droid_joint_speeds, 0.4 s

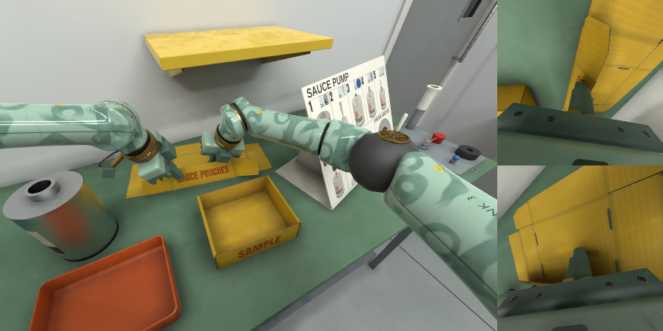R joints 97 2 -90 55 -111 66 -156, 665 72 17, 29 41 -86, 24 -90 -35, 0. L joints 123 40 -119 102 108 -56 -2, 585 154 49, 32 -26 -91, 93 24 26, 0. Torso joints 231. Base. Camera 194 -6 413, 75 -5 -66, -7 -100 0

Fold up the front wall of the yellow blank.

[0.01, 0.01, 0.00, 0.02, -0.01, 0.00, 0.01, 1.00, 0.07, 0.01, 0.04, 0.09, 0.27, -0.30, -0.55, 1.00, -0.002, 0.000, 0.000, 0.000]
